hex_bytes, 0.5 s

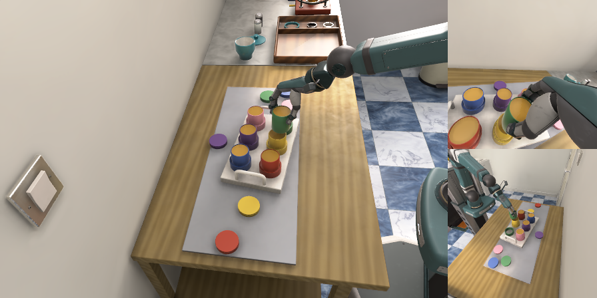R 108 636 735, -28 94 -20, -58 0 81, 48, tips 16 15 124, 21 78 125, 4 78 126. Base. Camera 806, -7 72 69, 100 10 0

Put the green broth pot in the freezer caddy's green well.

4C5A838E8787804992A75800800800800800800800800800800800800
